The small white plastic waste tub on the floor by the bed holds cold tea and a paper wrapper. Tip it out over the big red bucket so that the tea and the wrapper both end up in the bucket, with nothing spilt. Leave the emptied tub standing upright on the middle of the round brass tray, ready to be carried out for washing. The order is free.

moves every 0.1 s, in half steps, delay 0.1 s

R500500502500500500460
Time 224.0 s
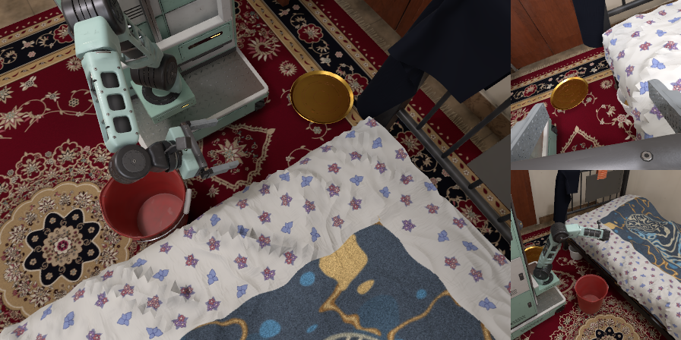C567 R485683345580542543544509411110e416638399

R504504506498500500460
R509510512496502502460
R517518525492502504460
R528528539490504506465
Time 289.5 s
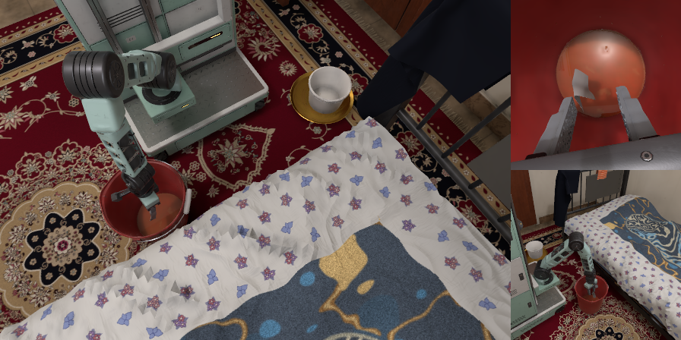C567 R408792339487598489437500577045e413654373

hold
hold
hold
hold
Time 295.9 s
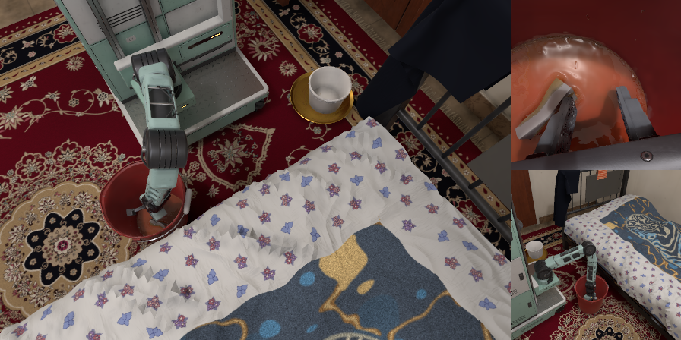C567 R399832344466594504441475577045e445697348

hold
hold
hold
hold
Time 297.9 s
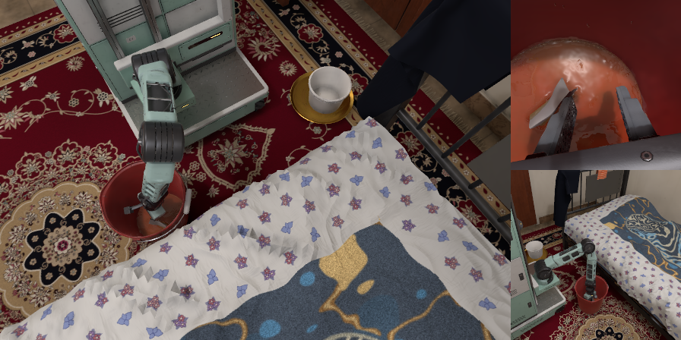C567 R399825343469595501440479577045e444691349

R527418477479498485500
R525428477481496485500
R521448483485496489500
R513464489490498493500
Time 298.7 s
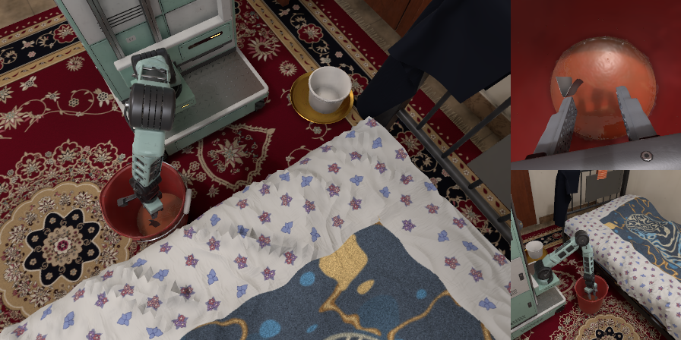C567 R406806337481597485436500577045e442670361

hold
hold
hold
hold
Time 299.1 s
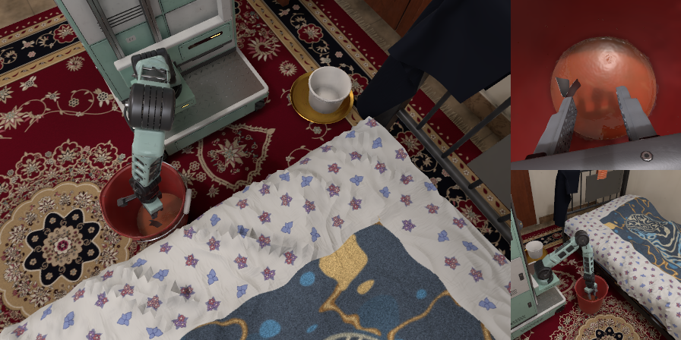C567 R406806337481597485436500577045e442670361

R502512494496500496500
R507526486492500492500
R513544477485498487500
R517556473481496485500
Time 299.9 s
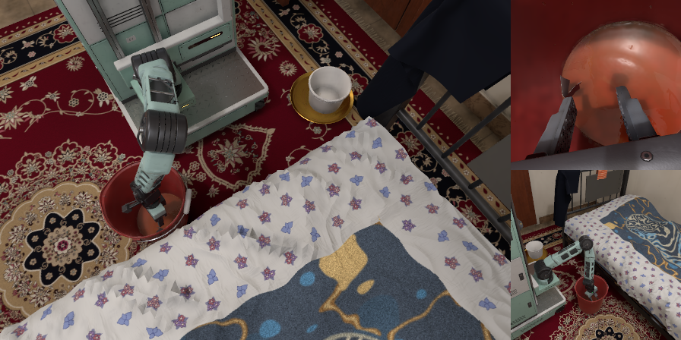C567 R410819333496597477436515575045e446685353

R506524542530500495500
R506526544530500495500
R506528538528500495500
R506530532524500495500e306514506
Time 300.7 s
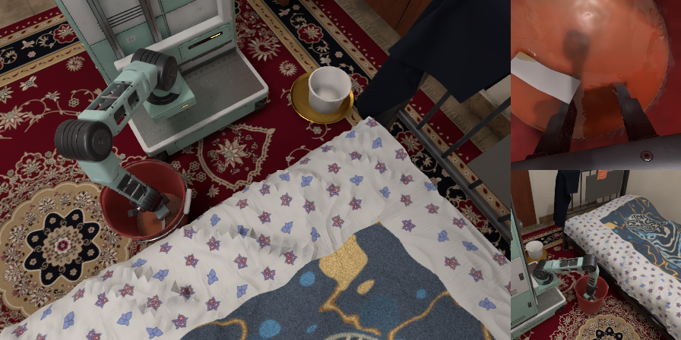C567 R412831347502599512436492577045e396690350

R505514524516500497500
R505506524516500497500
R503500522516500497500
R505498522516500497500
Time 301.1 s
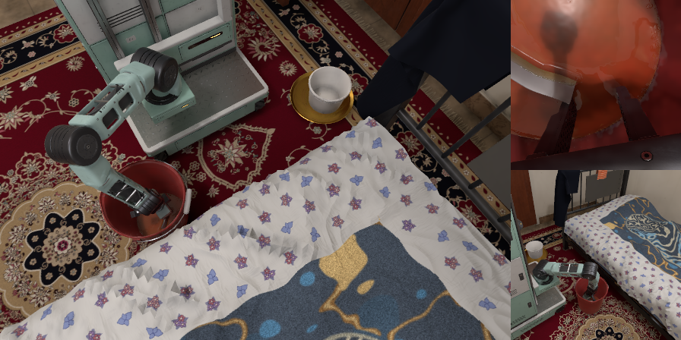C567 R413834351503597524436484575045e385697351

R505498518514500497500
R503498512510500498500
R500498506
hold
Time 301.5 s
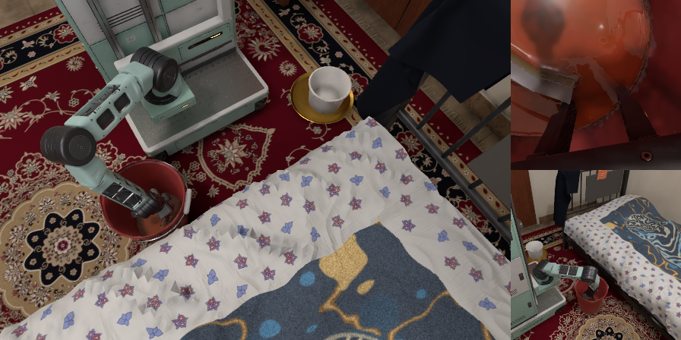C567 R414833354505595532436479574045e380701352

hold
hold
hold
hold
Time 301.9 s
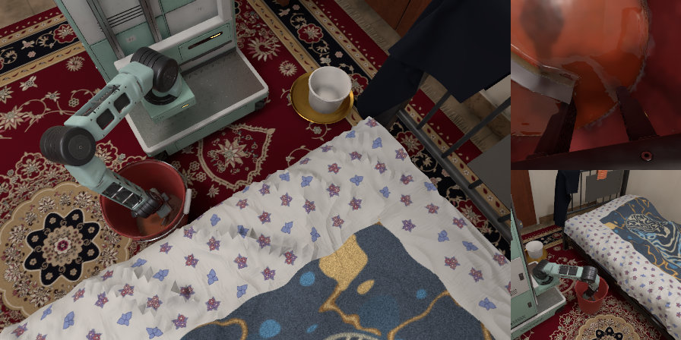C567 R414833355505594532436478574045e380701352

hold
hold
hold
hold
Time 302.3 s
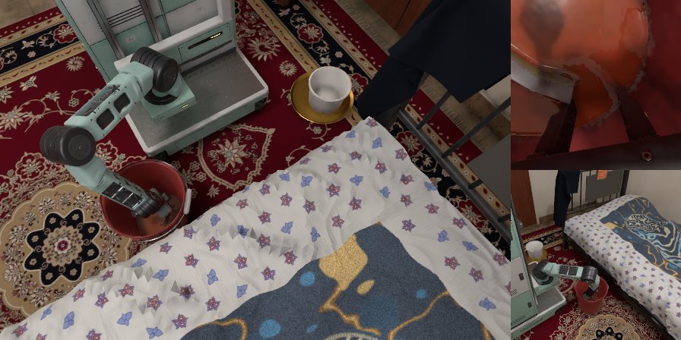C567 R414833355505594532436478574045e380701352

hold
hold
hold
hold
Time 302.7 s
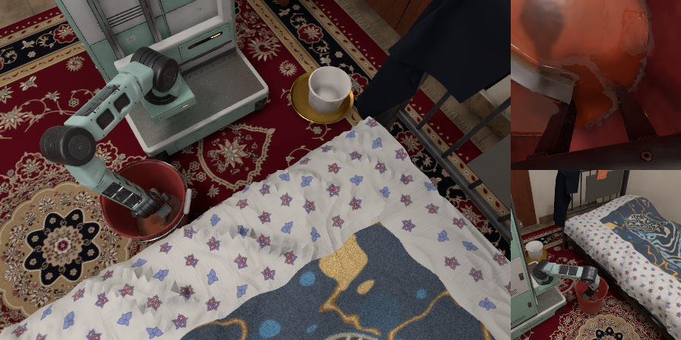C567 R414833355505594532436478574045e380701352

hold
hold
hold
hold
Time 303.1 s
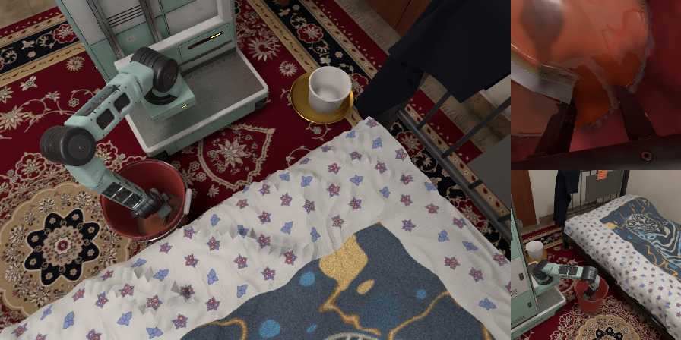C567 R414833355505594532436478574045e380701352

hold
hold
hold
hold
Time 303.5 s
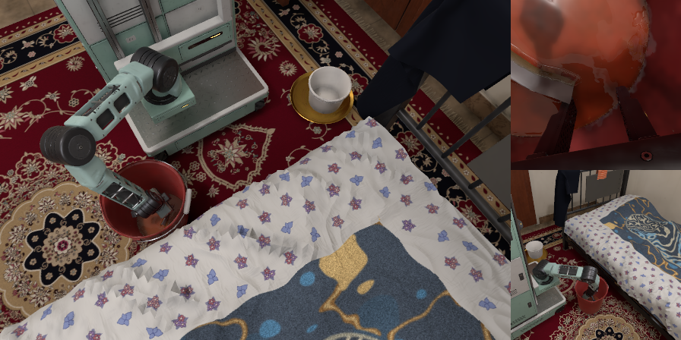C567 R414833355505594532436478574045e380701352

hold
hold
hold
hold
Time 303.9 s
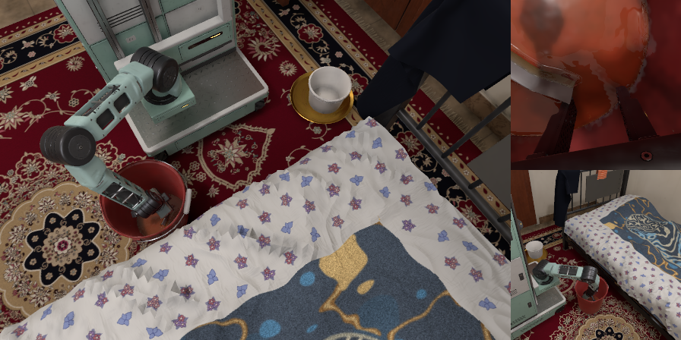C567 R414833355505594532436478574045e380701352

hold
hold
hold
hold
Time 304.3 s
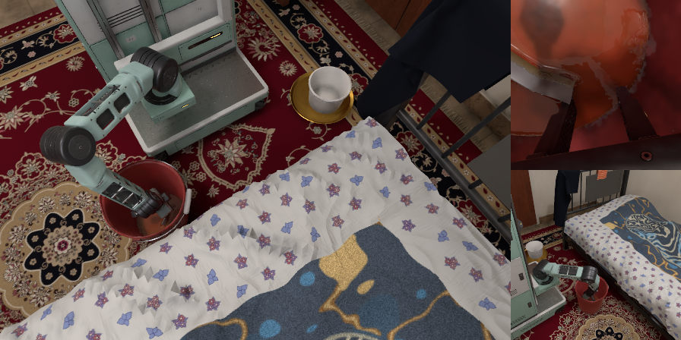C567 R414833355505594532436478574045e380701352

R500470502
R500442506
R500430504
R500444506
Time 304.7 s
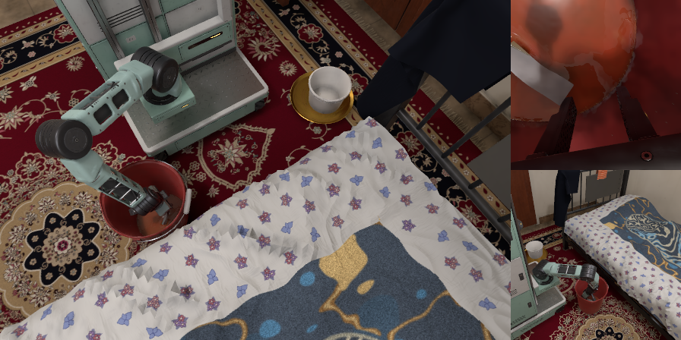C567 R414827355505595532436479574045e379695354

R502466502
hold
hold
hold
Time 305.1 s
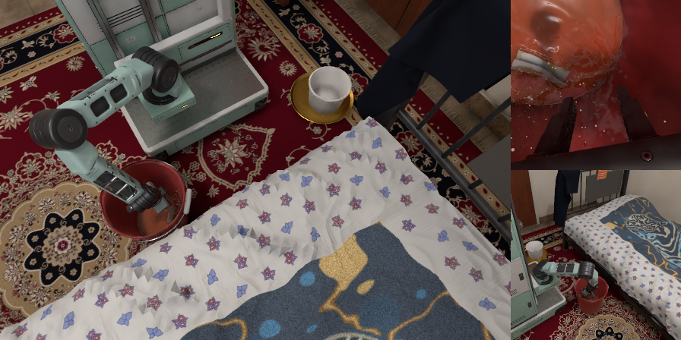C567 R414819356505595532436478574045e379688357

hold
hold
hold
hold
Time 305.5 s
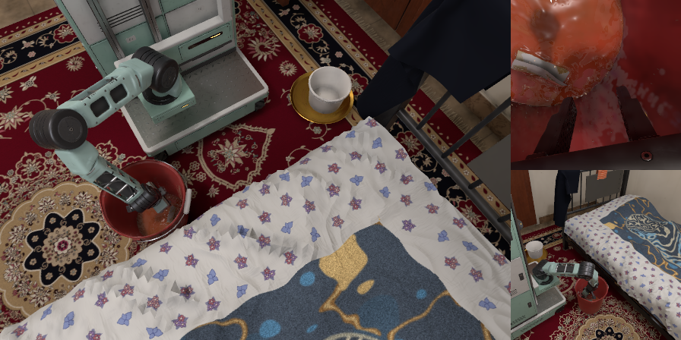C567 R414819356505595532436478574045e379689357

hold
hold
hold
hold
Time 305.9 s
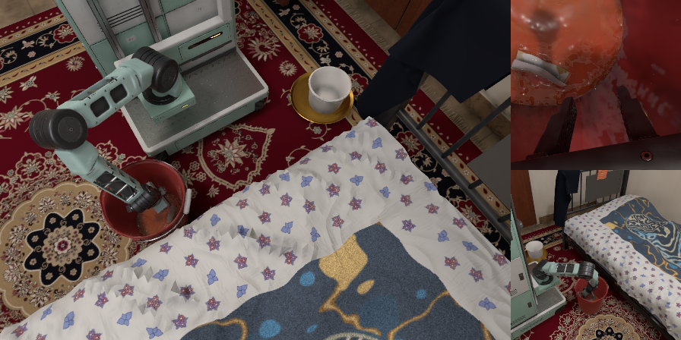C567 R414819356505595532436478574045e379689357

hold
hold
hold
hold
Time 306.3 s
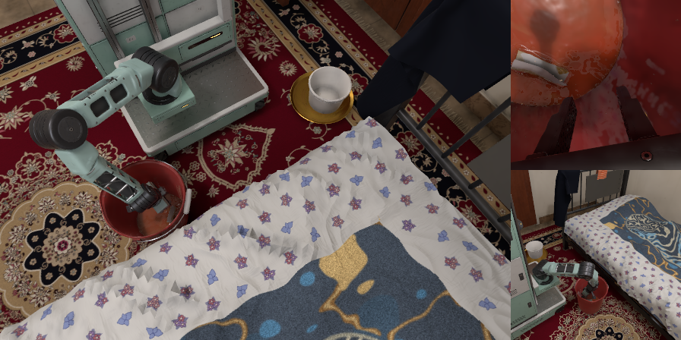C567 R414819356505594532436478574045e379689357

hold
hold
hold
hold
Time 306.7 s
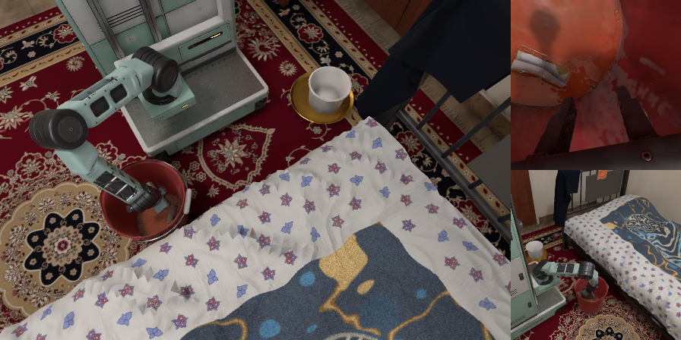C567 R414819356505595532436478574045e379689357

hold
hold
hold
hold
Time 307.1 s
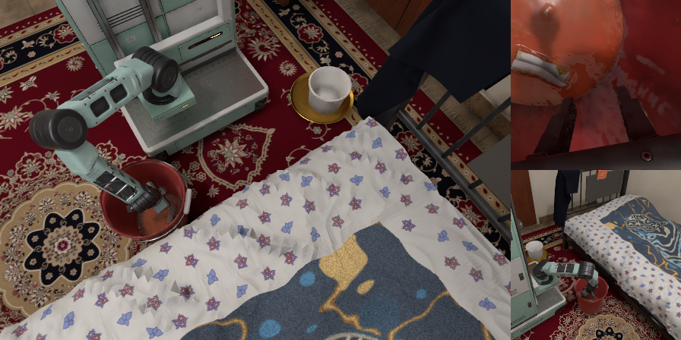C567 R414819356505595532436478574045e379689357

hold
hold
hold
hold
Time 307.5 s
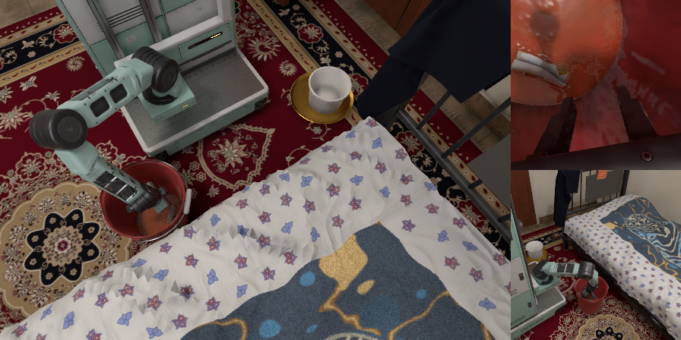C567 R414819356505595532436478574045e379689357

hold
hold
hold
hold
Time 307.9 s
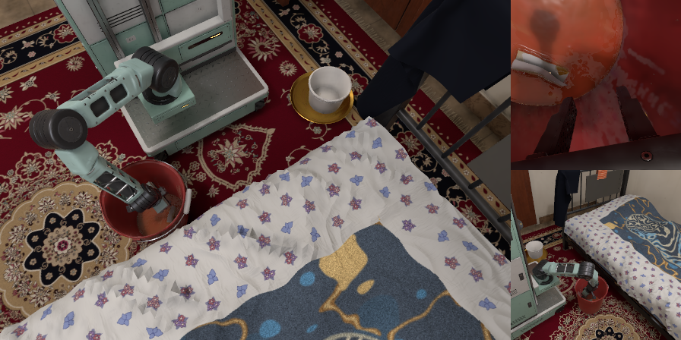C567 R414819356505595532436478574045e379689357

hold
hold
hold
hold
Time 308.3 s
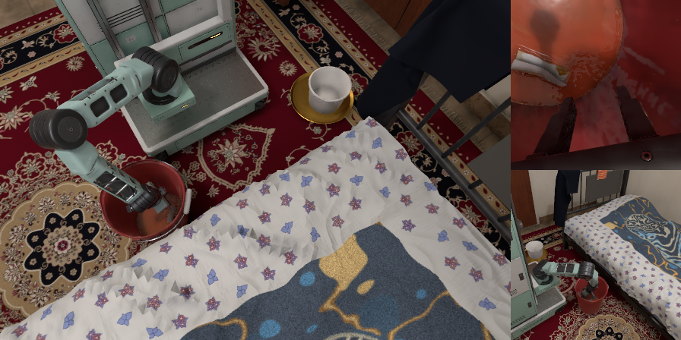C567 R414819356505595532436478574045e379689357

hold
hold
hold
hold
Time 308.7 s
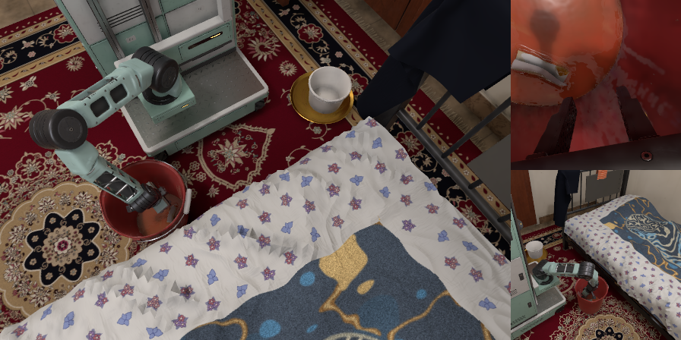C567 R414819356505595532436478574045e379689357

hold
hold
hold
hold
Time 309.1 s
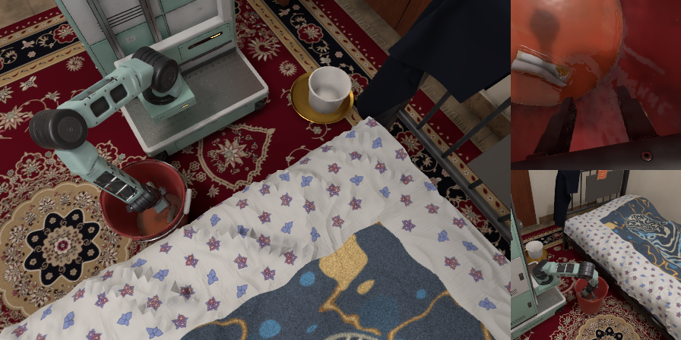C567 R414819356505595532436478574045e379689357

hold
hold
hold
hold
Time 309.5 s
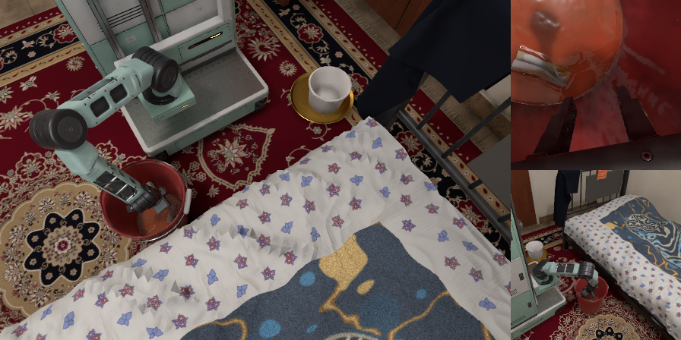C567 R414819356505595532436478574045e379689357

hold
hold
hold
hold
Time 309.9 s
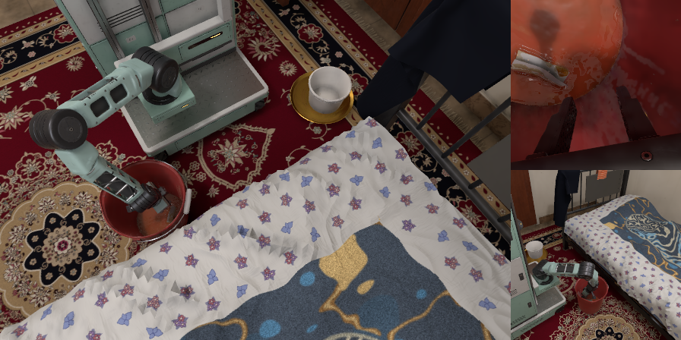C567 R414819356505595532436478574045e379689357

hold
hold
hold
hold
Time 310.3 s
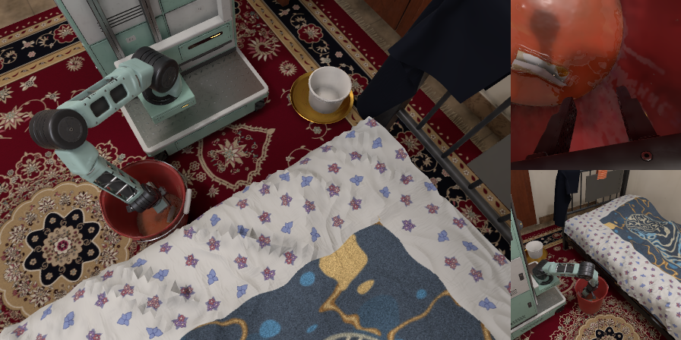C567 R414819356505595532436478574045e379689357

R498490494496500502500
R495474486492500504500
R493450474485498511500
R490430464477498515500
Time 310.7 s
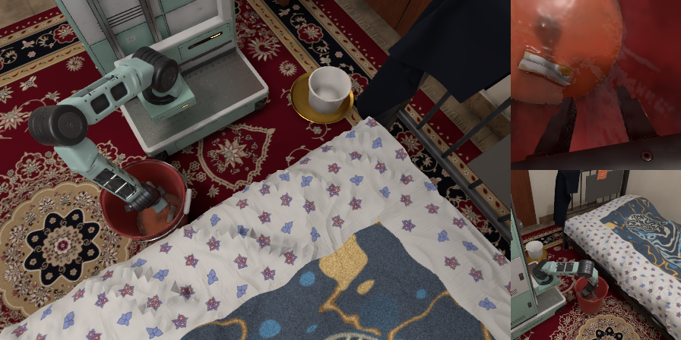C567 R413816354503596529436480574045e380686358

R486408455471498519500e553392551
R482394451469498520500e553388565
R484384451469498520500e554388579
R484380457471498519500e552398590
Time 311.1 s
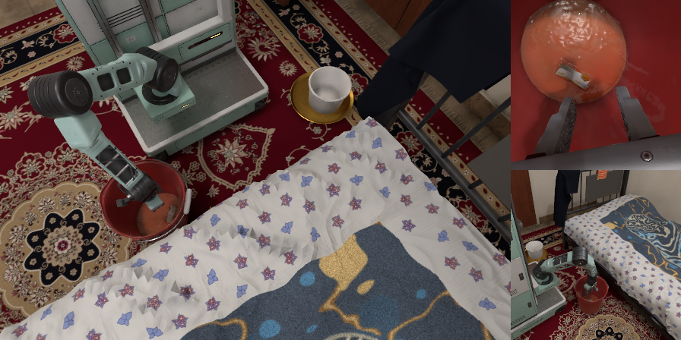C567 R411799346492599512437486576045e390666367

R482380465473498517500
R481378471475498517500
R483378475477498515500
R483378475479498515500
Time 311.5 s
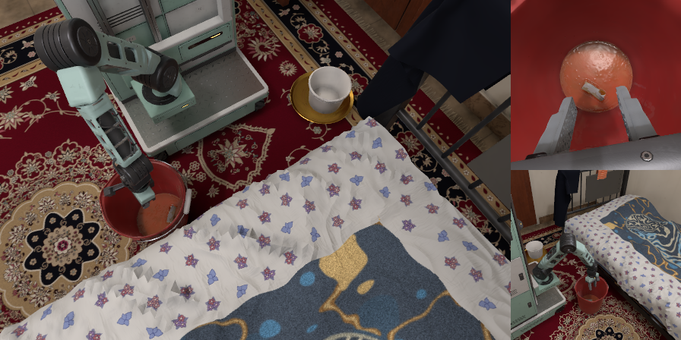C567 R407771337478597489437494578045e400647386

R485392479481498513500
R487408483483500511500
R491434486488500509500
R496458490492500506500
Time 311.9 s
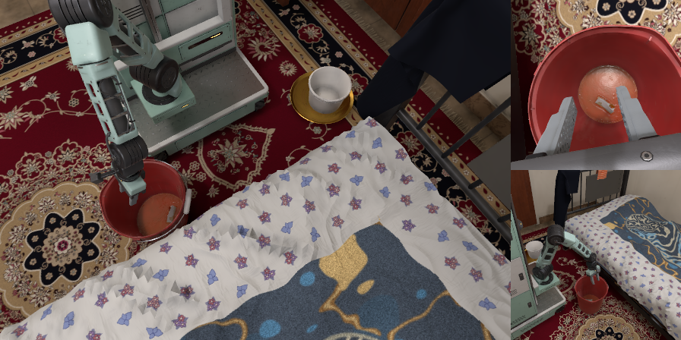C567 R404751333471593478437499578045e408637405

R498482496
hold
hold
hold
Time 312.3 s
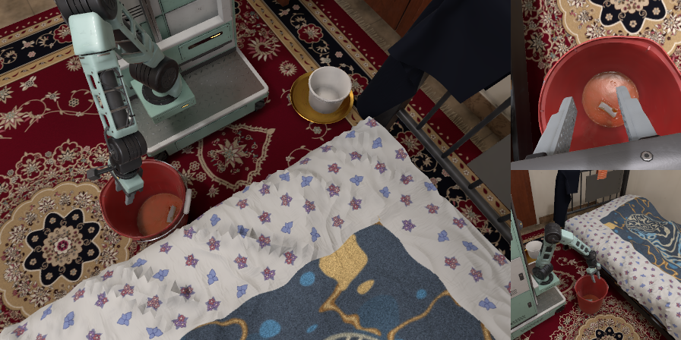C567 R403745332468591475437500578045e410635409

hold
hold
hold
hold
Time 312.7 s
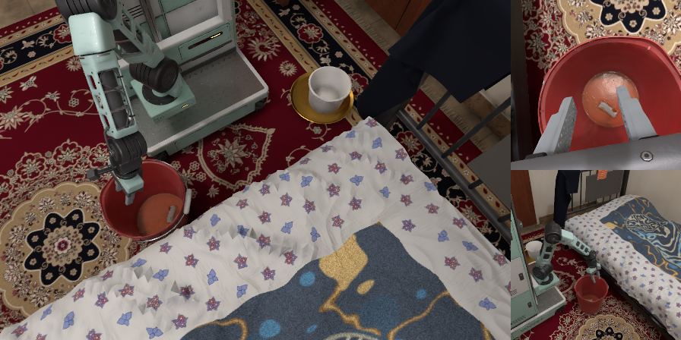C567 R403745332468591475437500578045e410635409

hold
hold
hold
hold
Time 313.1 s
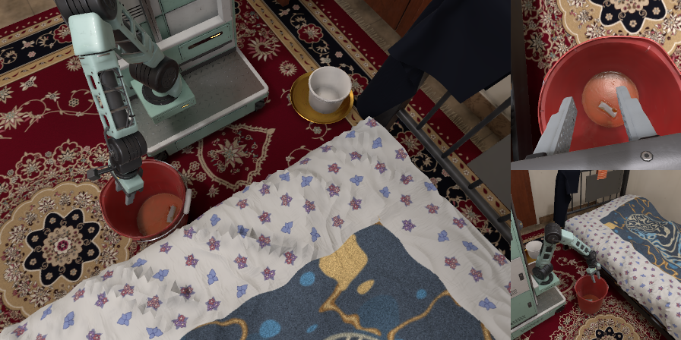C567 R403745332469591475437500578045e410635409

hold
hold
hold
hold
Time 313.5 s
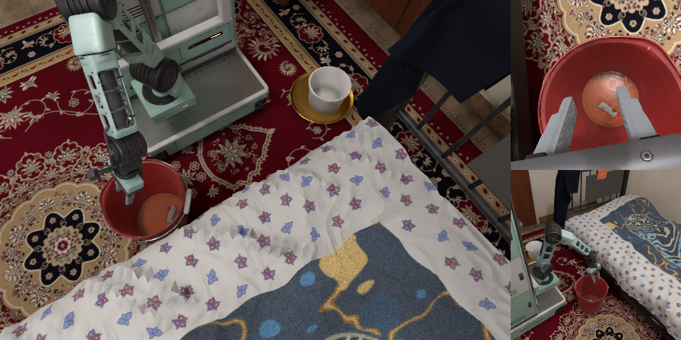C567 R403745332469591475437500578045e410635409

hold
hold
hold
hold
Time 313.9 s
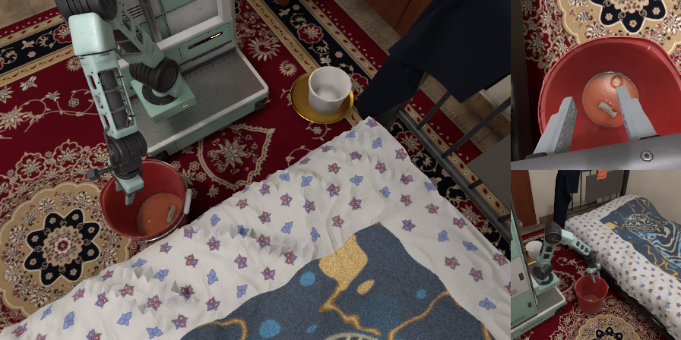C567 R403745332469591475437500578045e410635409

done
